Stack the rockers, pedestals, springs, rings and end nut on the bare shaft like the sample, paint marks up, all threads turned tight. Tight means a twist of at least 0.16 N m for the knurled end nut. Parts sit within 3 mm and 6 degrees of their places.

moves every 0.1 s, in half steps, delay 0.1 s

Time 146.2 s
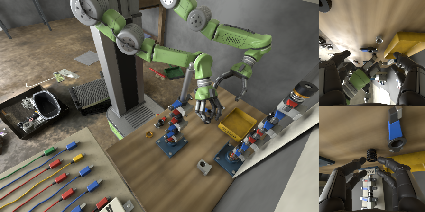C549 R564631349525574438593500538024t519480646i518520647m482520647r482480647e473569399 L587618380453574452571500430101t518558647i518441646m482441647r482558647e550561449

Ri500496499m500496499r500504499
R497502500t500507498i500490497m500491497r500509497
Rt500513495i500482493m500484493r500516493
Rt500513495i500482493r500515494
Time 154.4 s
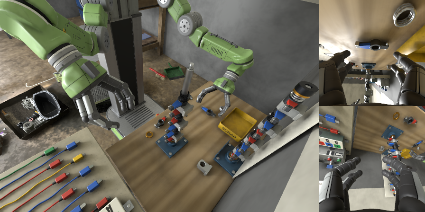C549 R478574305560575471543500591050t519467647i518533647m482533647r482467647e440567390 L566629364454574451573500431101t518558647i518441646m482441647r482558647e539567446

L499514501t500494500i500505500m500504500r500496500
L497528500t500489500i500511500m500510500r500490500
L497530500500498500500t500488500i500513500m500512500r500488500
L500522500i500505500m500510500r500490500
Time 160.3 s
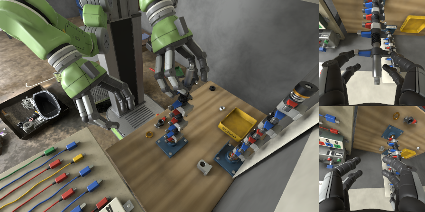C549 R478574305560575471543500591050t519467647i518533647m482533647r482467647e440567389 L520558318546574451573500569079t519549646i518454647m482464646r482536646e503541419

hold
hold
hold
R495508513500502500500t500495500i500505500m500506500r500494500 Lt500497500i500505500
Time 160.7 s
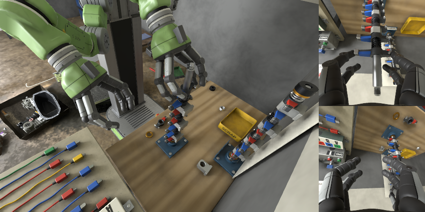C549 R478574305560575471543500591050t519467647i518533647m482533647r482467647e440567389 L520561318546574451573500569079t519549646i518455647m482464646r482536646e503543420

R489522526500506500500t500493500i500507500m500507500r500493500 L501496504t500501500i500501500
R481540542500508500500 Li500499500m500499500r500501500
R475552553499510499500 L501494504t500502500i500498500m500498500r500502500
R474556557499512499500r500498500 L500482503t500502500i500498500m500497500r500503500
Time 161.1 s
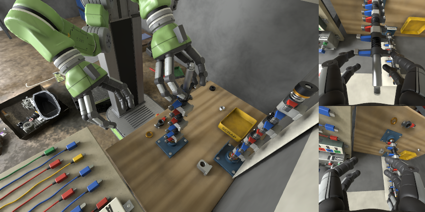C549 R475580311559575469546500589063t519460647i518539647m482539647r482461647e440570396 L520561318546574451573500569082t519551646i518453647m482464646r482536646e503543420

R475554553500512500500 L500468506500502500500t500503500i500497500m500496500r500504500
R481542542500508500500 L499464523500508500500t500507500i500492500m500487500r500513500
R488528528500506500500 L501468543500514500500t500508500i500489500m500482500r500519500
R495512515 L507478570499522499500t500505500i500493499
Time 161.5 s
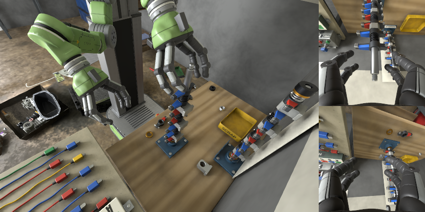C549 R470591320557574464553500585064t519460647i518540647m482539647r482460647e441573413 L520555321544574450575500566092t519556646i518448647m482455647r482544647e503541420

R498502507 L515490590499530499500t499500500m500491500r500509500
L534512599500530500500t500498500
R500498503 L550532595500526500500t500498500
L566552586501518499500
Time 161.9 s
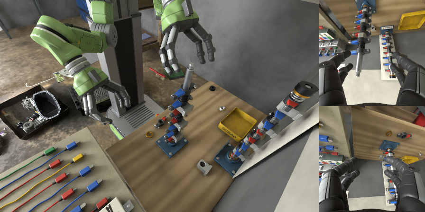C549 R469591321557574464553500585064t519460647i518540647m482539647r482460647e441573415 L524555338533574441587500550099t518558646i518443646m482443647r482557647e508549437

L576566577503514500500
L582570571501510501500
L585570571500506500500
L585568571501506499500
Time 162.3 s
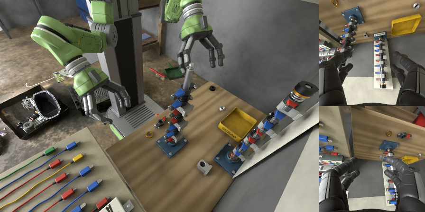C549 R469592321557574464553500585064t519460647i518540647m482539647r482460647e441573415 L540568354527574438591501541098t519557646i518443646m482443647r482557647e513559457

Re500498500 L582564568501506499500e495530559
L571552559500506500500
L558542548500506500500
L540530534501506499500
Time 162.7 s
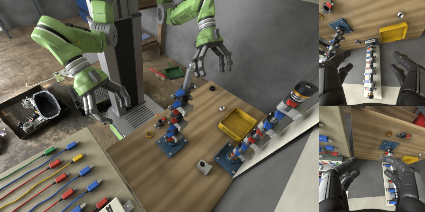C549 R469592321557574464553500585064t519460647i518540647m482539647r482460647e441573415 L557581368523574437594501535098t519557646i518443646m482443647r482557647e512565471

L526522522
L512510510
L504504504
hold
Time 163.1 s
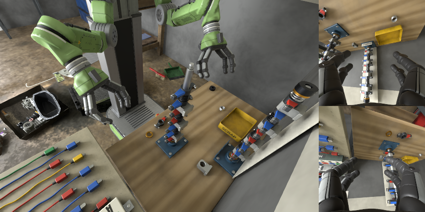C549 R469592321557574464553500585064t519460647i518540647m482539647r482460647e441573415 L561584371523574437594500534098t519557646i518443646m482443647r482557647e511566473

hold
hold
hold
L499498501
L497498500
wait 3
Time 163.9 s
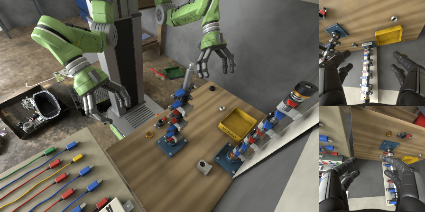C549 R469592321557574464553500585064t519460647i518540647m482539647r482460647e441573415 L560584371523574437594500534098t519557646i518443646m482443647r482557647e511566473

Re499508496 Le500498500
hold
hold
hold
hold
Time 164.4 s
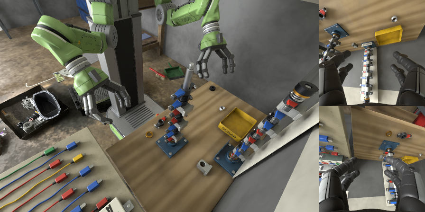C549 R469592321557574464553500585064t519460647i518540647m482539647r482460647e441574415 L560584371523574437594500534098t519557646i518443646m482443647r482557647e511566473

hold
B502499500
B512493500
B526485499
B538477499
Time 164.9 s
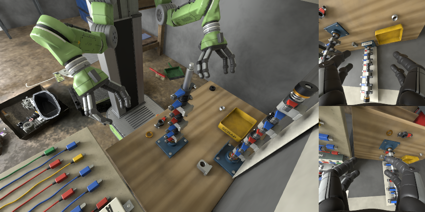C549 R470590318557574463554501584064t519460647i518540647m482540647r482460647e442574409 L561583367523574436594500534098t519557646i518443646m482443647r482557647e512566467

R502508485503500500500 B543474499
R502506487 B541475499
B531481499
B517490499
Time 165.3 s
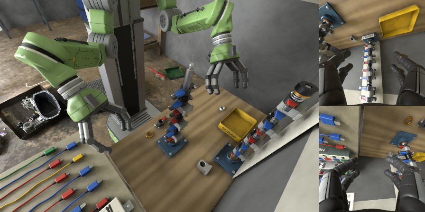C549 R475593295556575465554499584064t519460647i518540647m482540647r482460647e446574391 L566585344523575438594500534098t519557646i518443646m482443647r482557647e516566448

hold
hold
hold
hold
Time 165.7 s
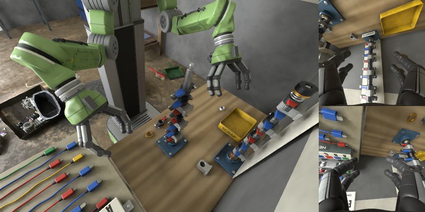C549 R474591297557574463554500584064t519460647i518540647m482540647r482460647e447574390 L565583346523574437594500534098t519557646i518443646m482443647r482557647e516565448

hold
hold
hold
hold
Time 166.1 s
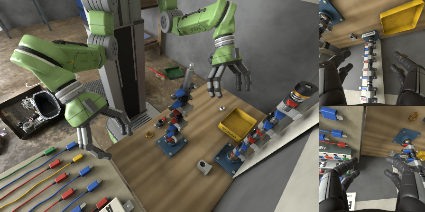C549 R474592295556574464554500584064t519460647i518540647m482540647r482460647e446574389 L566584344523574437594500534098t519557646i518443646m482443647r482557647e517566447

hold
hold
R514504498500492500500 Lt500496500i500505500m500504500r500496500
R531512496500484500500 Lt500490500i500511500m500509500r500491500
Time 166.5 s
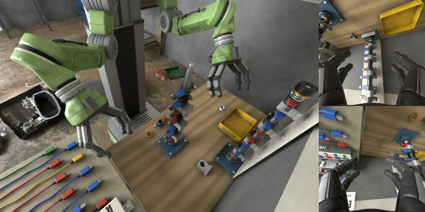C549 R475591296557574464554500584064t519460647i518540647m482540647r482460647e446574389 L565584345523574437594500534098t519557646i518443646m482443647r482557647e517566447

R554520494500474500500 Lt500488500i500513500m500512500r500488500
R572524493500464500500 Li500513500m500512500r500488500
R592528491500454500500 Lt500495500i500513500m500512500r500488500
R604534488500448500500 Lt500497500i500513500m500512500r500488500
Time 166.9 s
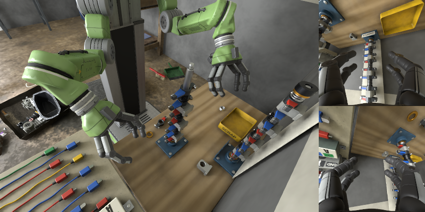C549 R487596295563574477534500594064t519460647i518540647m482540647r482460647e445575383 L566584345523574437594500534072t519545646i518457646m482456647r482544647e517566447

R611536487499444499500 Lt500495500i500505500m500510500r500490500
R611534487499442499500 Lt500493500i500505500m500505500r500495500
R611536493500442500500 Lt500490500m500504500r500496500
R612538497500444500500 Lt500492499i500513498m500513497r500488497
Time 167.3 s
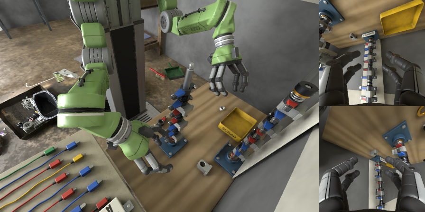C549 R513605293566575508489500599064t519460647i518540647m482540647r482460647e450575360 L566584345523574437594500534054t519537646i518467646m482466647r482534647e517566447

R612540506499444499500 Lt500499500i500501500m500502500r500498500
R609540511499444499500 Lt500498500i500503500m500502500r500497500
R606542514499444499500 Lt500499501i500495501m500495501r500505501
R600544514499446499500
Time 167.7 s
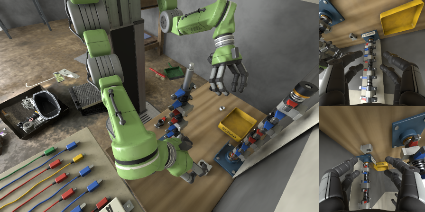C549 R533613295560574531455499589064t519460647i518540647m482540647r482460647e460572347 L566584345523574437594500534046t519533646i518471646m482471646r482529646e517566447

R584550515497454500500
R562552514497464500500
R535546514497480500500
R514534509497492500500
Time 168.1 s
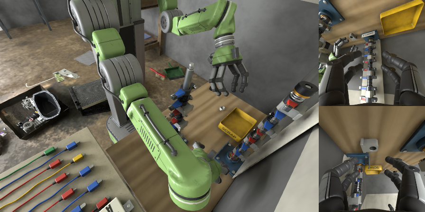C549 R550625299547574548429499570064t519460647i518540647m482540647r482460647e477562331 L566584345523574437594500534048t519532647i518468646m482469646r482532646e516566447

R503520506
hold
hold
hold
